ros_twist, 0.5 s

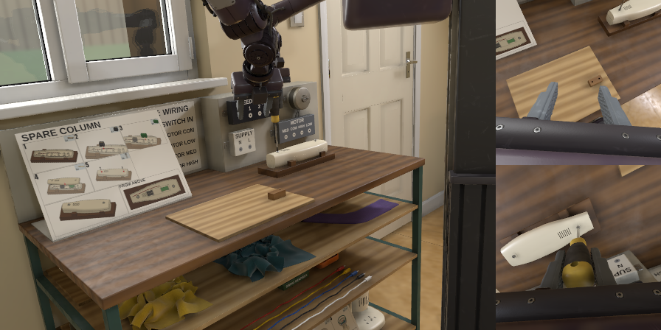R 447 -486 985, 0 0 -100, 76 64 0, 33. L 379 -80 1027, 34 -57 -75, -86 -50 0, 55. Base. Camera 17 939 1182, 34 -90 -26, -94 -33 -8

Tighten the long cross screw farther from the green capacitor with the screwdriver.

right_twist: {linear: {x: 0.001, y: -0.001, z: -0.008}, angular: {x: 0.01, y: 0.00, z: -0.93}}
right_gripper: {position: 0.001}
left_twist: {linear: {x: -0.001, y: 0.001, z: 0.000}, angular: {x: 0.00, y: 0.00, z: 0.00}}
left_gripper: {position: 0.055}
cmd_vel: {linear: {x: 0.000, y: 0.000}, angular: {z: 0.000}}
